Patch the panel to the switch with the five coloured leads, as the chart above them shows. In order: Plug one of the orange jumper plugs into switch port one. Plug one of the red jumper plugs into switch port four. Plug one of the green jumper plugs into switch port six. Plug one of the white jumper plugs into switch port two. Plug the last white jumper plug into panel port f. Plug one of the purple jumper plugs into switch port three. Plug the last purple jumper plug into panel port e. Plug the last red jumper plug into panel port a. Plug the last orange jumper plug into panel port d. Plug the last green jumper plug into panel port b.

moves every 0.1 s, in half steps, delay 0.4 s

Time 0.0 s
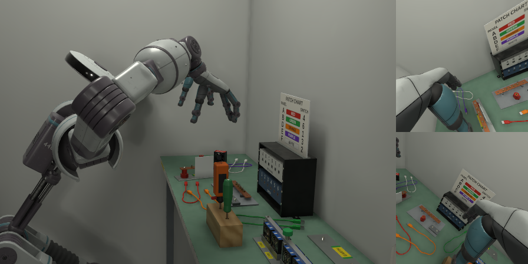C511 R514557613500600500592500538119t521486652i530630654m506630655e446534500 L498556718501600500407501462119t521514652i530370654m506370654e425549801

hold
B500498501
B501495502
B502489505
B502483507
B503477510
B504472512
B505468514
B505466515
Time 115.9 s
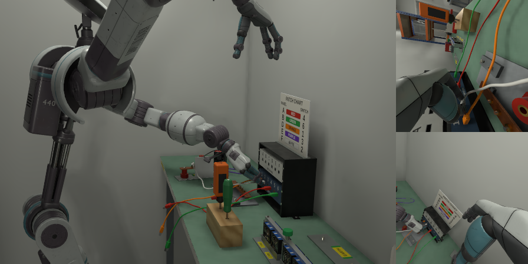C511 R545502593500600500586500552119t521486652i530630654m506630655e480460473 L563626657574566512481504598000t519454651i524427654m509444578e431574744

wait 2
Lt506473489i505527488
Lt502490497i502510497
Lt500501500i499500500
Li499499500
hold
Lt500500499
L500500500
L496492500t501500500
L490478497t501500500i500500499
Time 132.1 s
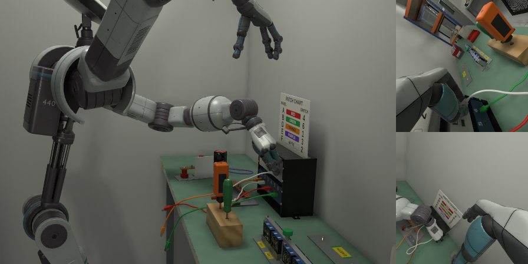C511 R545502593500600500586500552119t521486652i530630654m506630655e480460473 L571604621543590506474506596001t523458653i524429655m509444579e461574717

Lt501500500i500499500
Lt500501500
hold
Lt500501500i500499500
Lt500501500
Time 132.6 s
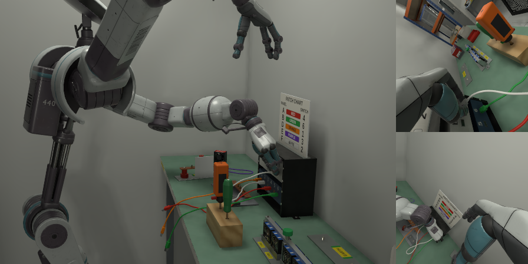C511 R545502593500600500586500552119t521486652i530630654m506630655e480460473 L571604621543590506474506596002t522458653i524428655m509444579e461575717

L498504501503500492500
L494506500506502478500
L487508499509504468500
L484506498511506463500
L484506498511506463500
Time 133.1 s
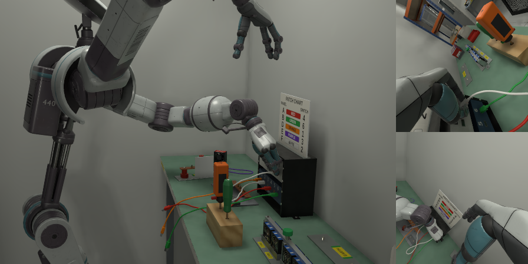C511 R545502593500600500586500552119t521486652i530630654m506630655e480460473 L571604621544590506474506596004t523460653i524426655m509444579e461574717

L486508497511504463500
L491506499508504471500
L495504498503502486500t500499500
hold
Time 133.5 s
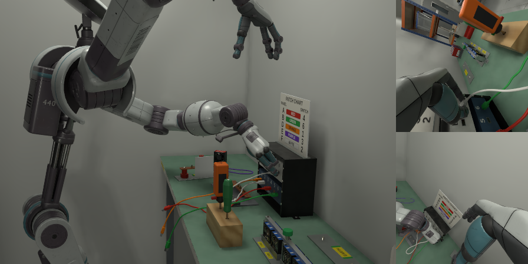C511 R545502593500600500585500552119t521486652i530630654m506630655e480460473 L570604621562578510478505598005t523460653i524426655m509444579e456579720

hold
hold
Lt499501500i500501500m500502514
Li500505500
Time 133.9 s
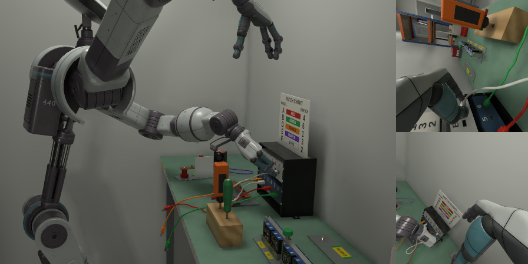C511 R545502593500600500586500552119t521486652i530630654m506630655e480460473 L568605620574566512481504598005t523460653i524426655m509444579e451584722

hold
Li500506500
Lt501487496i502513495m500500499
L501500502t502471490i505527487m500500496
Lt505458481i508538477
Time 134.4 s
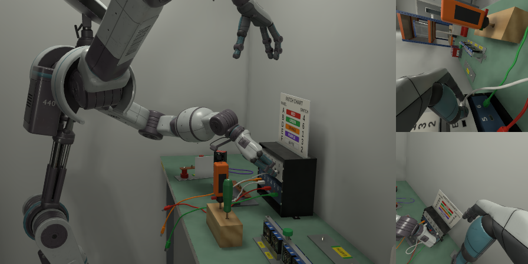C511 R545502593500600500586500552119t521486652i530630654m506630655e480460473 L568605620574566512481504598003t522461653i524427655m509446589e451585722

Lt505460482i508537479m500500496
Lt505460482i507538479m500500496
Lm500500496
Lm500500496
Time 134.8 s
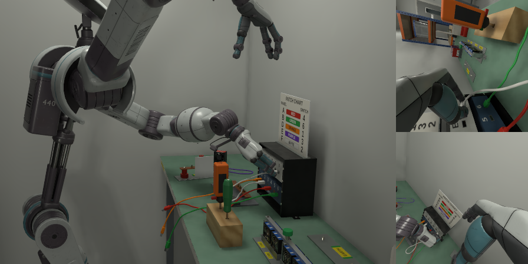C511 R545502593500600500586500552119t521486652i530630654m506630655e480460473 L569605620574566512481504598001t522460652i525431655m509446591e451585722

L508500503
L516500507m500500496
L523498510
L529500512i508538479m500500497
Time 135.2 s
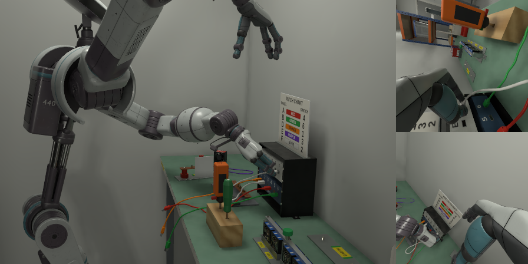C511 R545502593500600500586500552119t521486652i530630654m506630655e480460473 L568605621574566512481504598000t521458652i525431654m509446586e451585722

L530502511m500499498
L529504514
L524502512
L522504513
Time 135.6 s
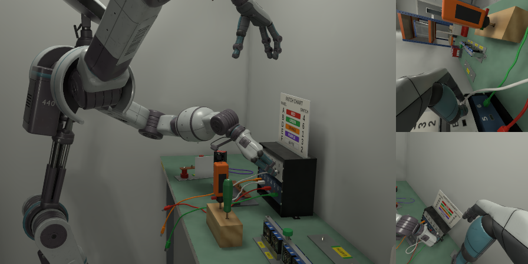C511 R544502593500600500586500552119t521486652i530630654m506630655e480460473 L569605621574567511481504598000t522458652i525431654m509446581e451584722

L513504510
L504504505
L499502503
L498502501
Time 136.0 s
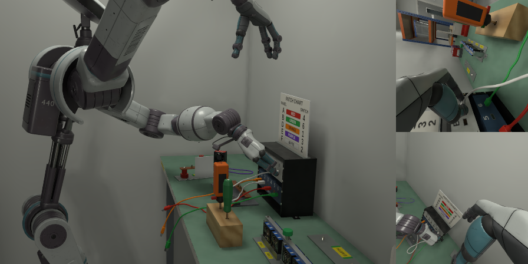C511 R544502593500600500586500552119t521486652i530630654m506630655e480460473 L571605621573567511481504598000t523457652i525431655m509445579e452583722

L498502501
hold
L501500502
L503500501
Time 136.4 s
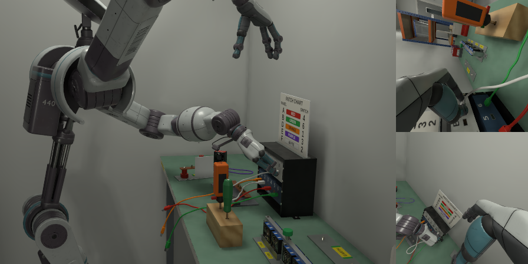C511 R545502593500600500586500552119t521486652i530630654m506630655e480460473 L570605621574567512481504598000t522457652i525430655m509445579e452584722

hold
hold
Lt503478492i504523490
Lt500498499i500502499
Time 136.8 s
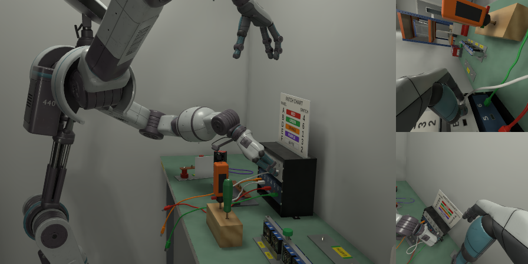C511 R545502593500600500586500552119t521486652i530630654m506630655e480460473 L570605621574567512481504598000t521457652i524431655m509445579e451584722

Lt500501500i500499500
hold
L503500501t500501500
Li500500499
Lt500503500i500497500
Lt500504500i500497500
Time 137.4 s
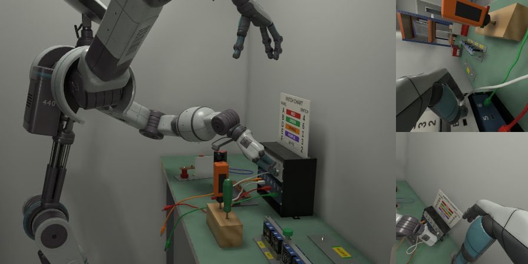C511 R545502593500600500586500552119t521486652i530630654m506630655e480460473 L570605621574567512481504598002t521459652i524428655m509445579e451584722

L498496501t500503500
L493486499t500500501i499497500m500500502
L487470499500498500500t500498501m500503505
L481452501500494500500m500501508
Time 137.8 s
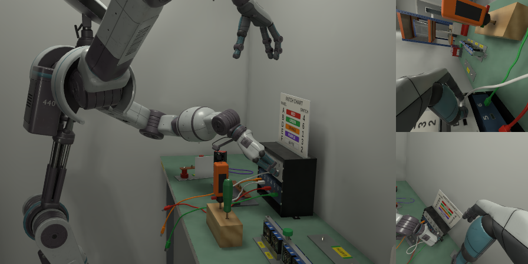C511 R545502593500600500586500552119t521486652i530630654m506630655e480460473 L570605621574566512481504598005t521461652i524426655m509445579e452584722

L477444513500488500500m500500505
L474446528500480500500m500500503
L474460547501472502500m500500503
L475474566501466502500
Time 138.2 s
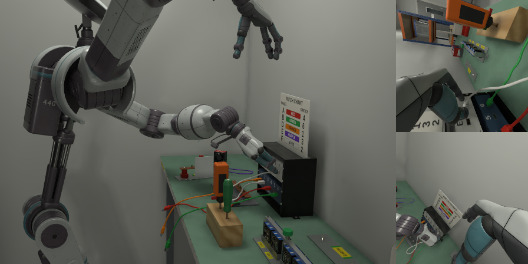C511 R545502593500600500586500552119t521486652i530630654m506630655e480460473 L569601621574566513480504598007t521462653i523423655m509446583e452583722

L476486579501462502500m500500503
L473496584500462500500m500500503
L474500586502460499500
L473502588503460501500m500499503
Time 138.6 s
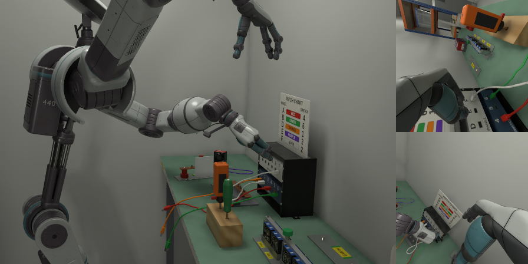C511 R545502593500600500586500552119t521486652i530630654m506630655e480460473 L563591628570567524465504594006t521461653i523423655m509446588e450582724

L475500588501460502500e471508518
L475500588501460502500
L475502588503460501500
L475502588503460501500
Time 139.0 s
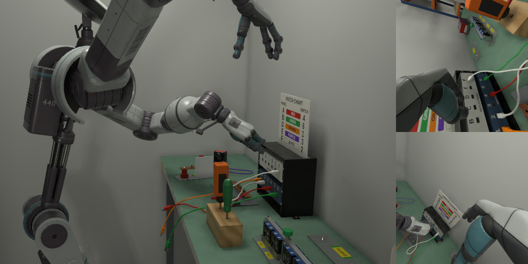C511 R545502593500600500585500552119t521486652i530630654m506630655e480460473 L558590646562567541442504581006t521461653i523423655m509446591e443586728

L476500590501460502500
L476502590501462502500
L476502590501462502500e481498516
L476502590503460501500e483496516
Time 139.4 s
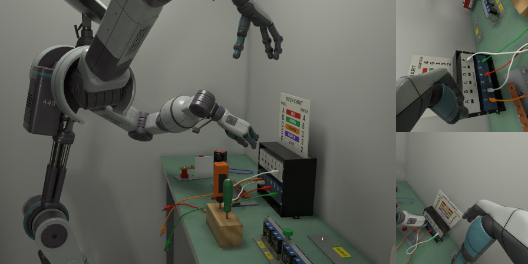C511 R545502593500600500586500552119t521486652i530630654m506630655e480460473 L552590664548568556422503563006t521461653i523423655m509446593e437588731

L476500590503460501500e486496512
L476502591501460502500e485498510
L476502591501460502500e486498512
L476500591501460502500e487496512
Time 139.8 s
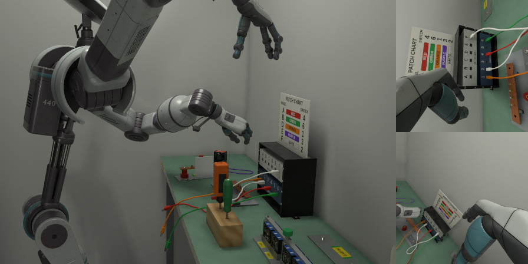C511 R545502593500600500586500552119t521486652i530630654m506630655e480460473 L546590683531568566408503540006t521461653i523423655m509446593e432589735

L478500591501462502500
L477500593501462502500
L477502593501460502500
L477502593501460502500
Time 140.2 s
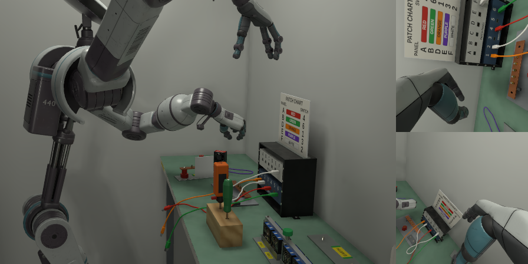C511 R545502593500600500586500552119t521486652i530630654m506630655e480460473 L539590701511568572401502514006t521461653i523423655m509446593e428589737

L477502593501460502500e492488512
L477502593501462502500
L477502593502462499500
L478510589500462500500
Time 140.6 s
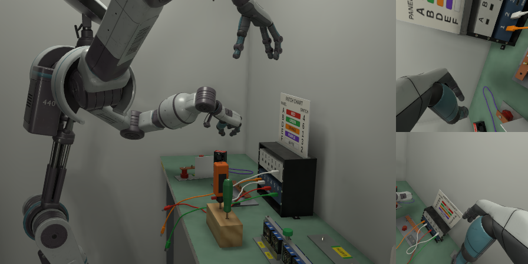C511 R545502593500600500586500552119t521486652i530630654m506630655e480460473 L534590720491569572401502486006t521461653i523423655m509446593e425588739

L480520584501462502500
L483536576501462502500
L486556568500462500500e501510493
L486570562500462500500e503514490
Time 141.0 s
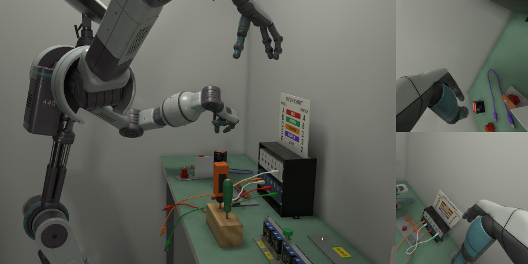C511 R545502593500600500586500552119t521486652i530630654m506630655e480460473 L528591739472569567408502460006t521461653i523423655m509446593e423586742

L486576557500462500500
L487580555500462500500
L487580555500464500500
L489578552502466499500
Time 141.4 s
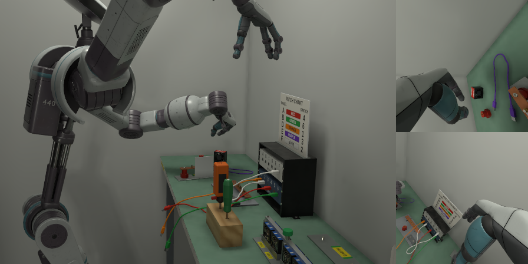C511 R545502593500600500586500552119t521486652i530630654m506630655e480460473 L523599753455570556422501437006t521461653i523423655m509446593e423588741

L488578546503470501500
L492574533500476500500
L496566521500484500500
L498558512500490500500e506512487
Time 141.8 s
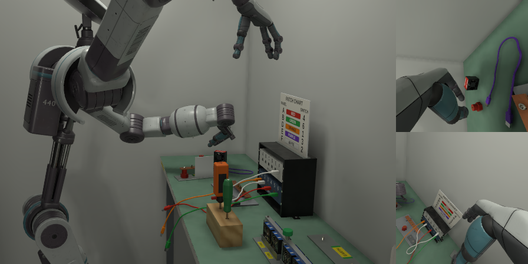C511 R545502593500600500586500552119t521486652i530630654m506630655e480460473 L520614764442570542442500419006t521461653i523423655m509446593e424592737

L499548503
L500536500
L500522500501500497500
hold
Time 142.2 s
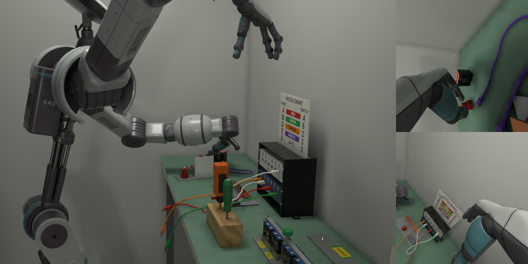C511 R545502593500600500586500552119t521486652i530630654m506630655e480460473 L518628770435570532456500410006t521461653i523423655m509446593e427596733

L500502500
L500500500500500500500
hold
Lt500501500i500499500
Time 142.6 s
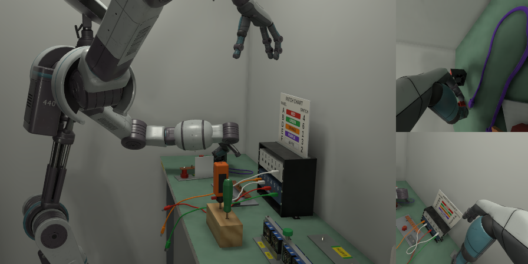C511 R545502593500600500586500552119t521486652i530630654m506630655e480460473 L518635771435570531457501410006t521461653i523423655m509446593e427597731

L502504499502496499500t500503500i500497500
L502508499506492498500
L502512499506490498500
L500512500504494499500
L500512500
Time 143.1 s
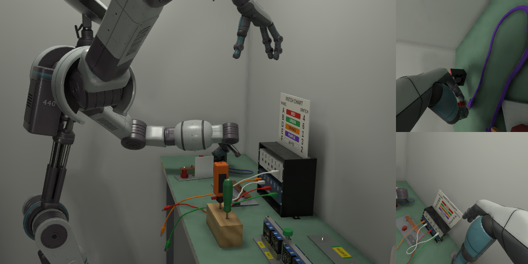C511 R545502593500600500586500552119t521486652i530630654m506630655e480460473 L518635771435570531457501410007t521462653i523422655m509446593e427598731

L500512500
L500512500
L500512500
L500514500
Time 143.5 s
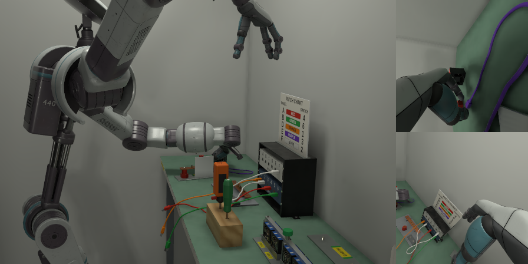C511 R545502593500600500586500552119t521486652i530630654m506630655e480460473 L518637771435570530462504407011t521464653i523420655m509445593e429598729

L500514500
L500510500
L500500500
hold
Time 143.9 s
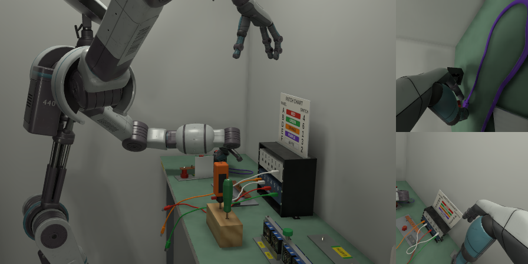C511 R545502593500600500586500552119t521486652i530630654m506630655e480460473 L518640770435570530462504407011t521464653i523420655m509445593e429599728

hold
Lt501500500
hold
hold
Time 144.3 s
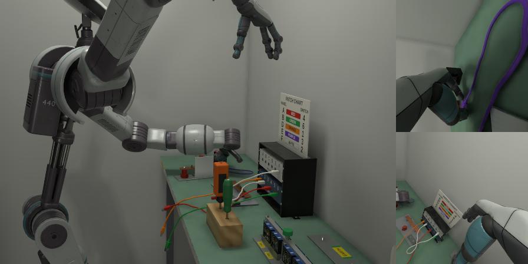C511 R545502593500600500586500552119t521486652i530630654m506630655e480460473 L518641770435570530462504407011t521464653i523420655m509445593e429599728

L498502501t501498500i500502500
L500504500t500495500i500505500
hold
L500504500t501495500i501506500
Lt501495500i501507500
Li501508499
Lt500496500i501509499
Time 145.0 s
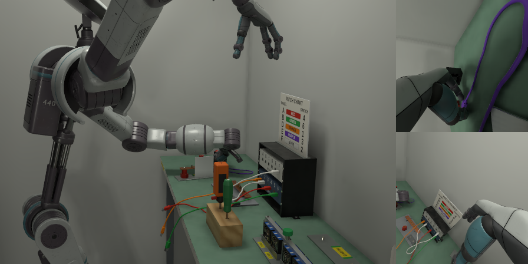C511 R545502593500600500586500552119t521486652i530630654m506630655e480460473 L518641771435570530462504407009t521463653i523421655m509445593e429599728

Lt500500499i501507499
L497500499t501490497i502514496m500500498
L497494499t502480493i504524491m500501496
L500486500t504472489i506530487
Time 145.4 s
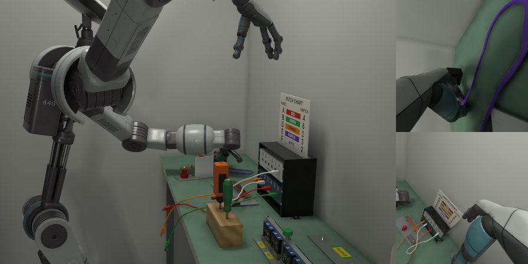C511 R545502593500600500586500552119t521486652i530630654m506630655e480460473 L518640771435570530462505408002t521457653i523424656m509445593e429599728

L500476500t503474490i504525489m500500496
L500468500t503481494i503518493m500500496
L500466500t502487496i502512495m500500496
L502472499m500500496
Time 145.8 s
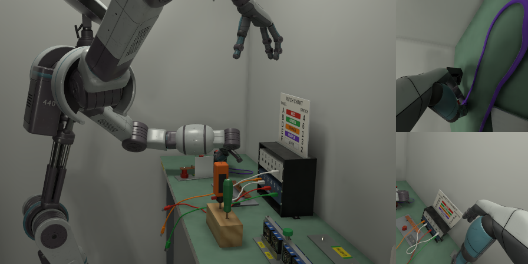C511 R545502593500600500586501552119t521486652i530630654m506630655e480460473 L518640770435570530462504408000t521457653i524428656m509446591e429600728

L502480499m500500496
L500492500501500502500i502514496m500500496
L500496500
Lm500499497
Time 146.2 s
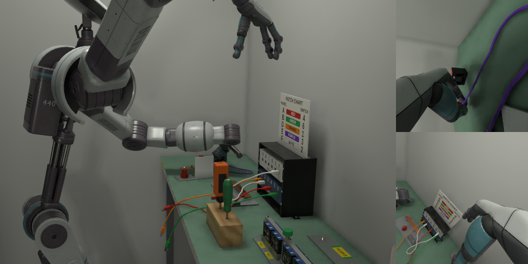C511 R545502593500600500586500552119t521486652i530630654m506630655e480460473 L518634771435570530462504408000t521456653i524428655m509446586e429598730

hold
hold
L500486500
L502468499500502500500e503510490
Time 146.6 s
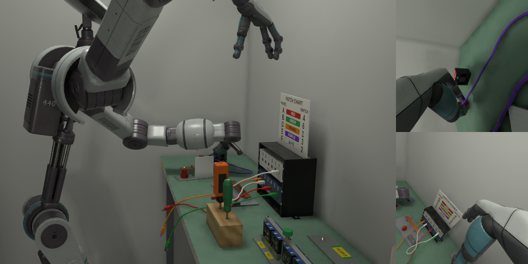C511 R545502593500600500586500552119t521486652i530630654m506630655e480460473 L518632771434569530462504407000t521456653i524427655m509446582e429597730

L505438496500504500500e507532465
L505422491501508502500t503486496i502515495m500499499e516542448
L511398489503512501500t504483495i503518494e521528455
L514388488503516503500t504481493i504521492e524510469
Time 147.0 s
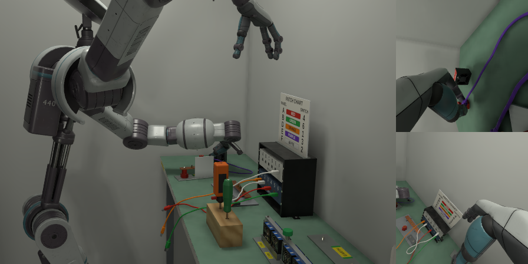C511 R545502593500600500586500552119t521486652i530630654m506630655e480460473 L518630770434569530462504408000t521456653i524427656m509445580e430597730

L516384485503518503500t504478492i504523491e527496481
L516386485503520503500t504475491i504526490e528488489
L518382486503520503500t505473489i505528488e530480494
L517384484503518503500e535474497
